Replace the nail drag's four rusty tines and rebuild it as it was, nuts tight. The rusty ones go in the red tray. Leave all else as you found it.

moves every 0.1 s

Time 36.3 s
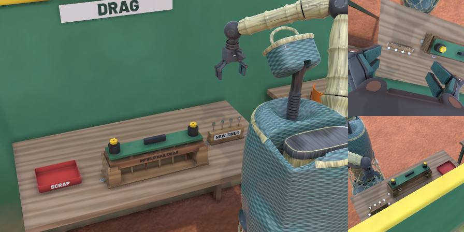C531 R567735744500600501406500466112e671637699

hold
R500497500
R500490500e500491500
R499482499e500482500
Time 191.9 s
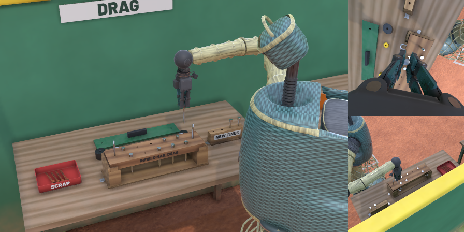C531 R507765728501600500536500407013e615707777

R442500465e429467491
R442500464e430471487
R442502465e433476484
R448510468e439485483
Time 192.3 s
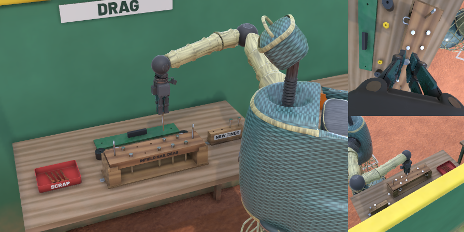C531 R481765713501600500536500407013e584694772

R458520474e449493484
R476526486e469503491
R492528496e487510498
R500523500e496510501
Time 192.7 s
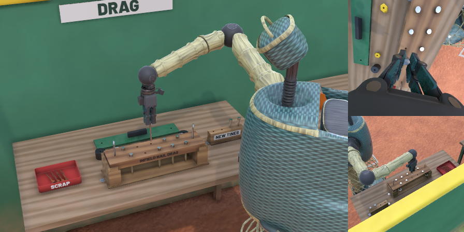C531 R469775706500600500536500407013e569694768

R501516500
R500508499
hold
hold
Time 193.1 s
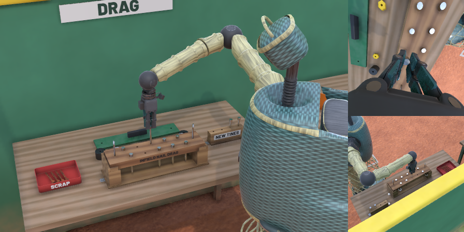C531 R469780706500600500536500407013e568695768

hold
hold
R500507499
R500516499
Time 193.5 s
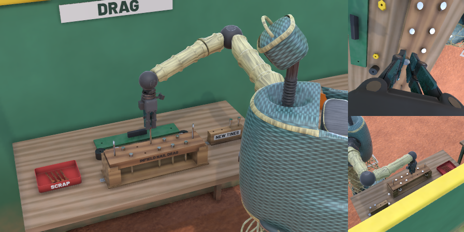C531 R469781706500600500536500407013e568696768

R500529500e493511500
R500538500e493514501
R500537499e492515500
R501530499500500500500e493514500
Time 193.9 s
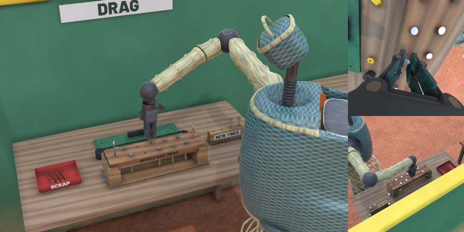C531 R469796706500600500536500407013e565701768

R501522499
R500514499500500500522
R500507499
hold
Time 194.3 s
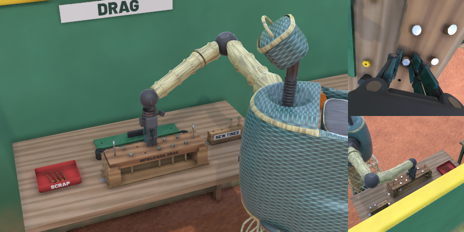C531 R469803706500600500536500407035e563704768

hold
hold
hold
R500492500
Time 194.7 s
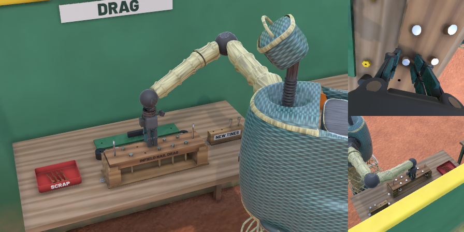C531 R469803706500600500536500407036e563704768

R500483500
R500468499
R502456500e513486502
R510450506e523487505
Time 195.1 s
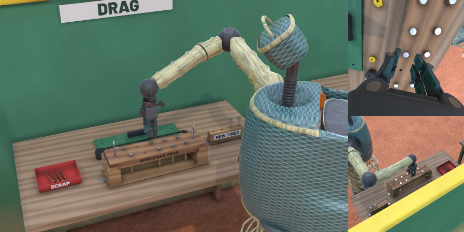C531 R470787706500600500536500407035e566699768

R522452513e535489509
R538468521e549500514
R550487528e561512517
R555498531e566521516
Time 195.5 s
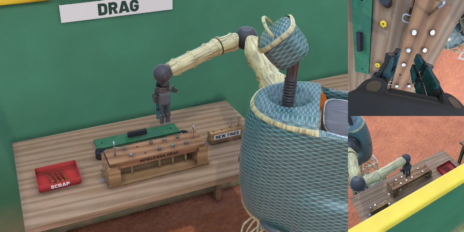C531 R488776716499600500536500407035e587699774

R555500532e569526513
R555500531e568531508
R556500530
R556501531
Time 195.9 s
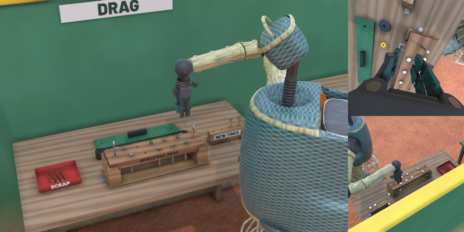C531 R512776730499600500536500407035e619712777

R555501532
R555501532
R555501531
R555501530501500499500
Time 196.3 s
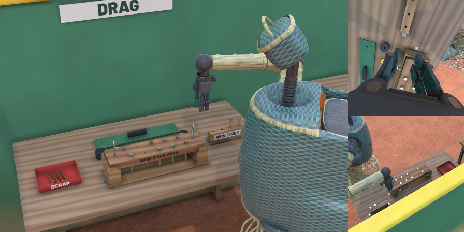C531 R536776744499600499536500407035e649733772

R555500531
R555501531
R555504530
R552514529
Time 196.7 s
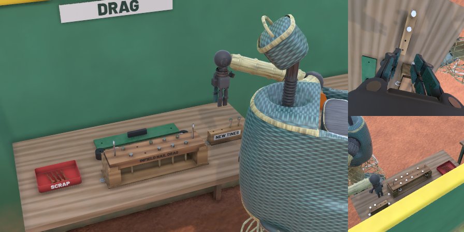C531 R561777757499600500536500407035e673754759

R547526526
R533538519
R519545511
R509536505e517495489
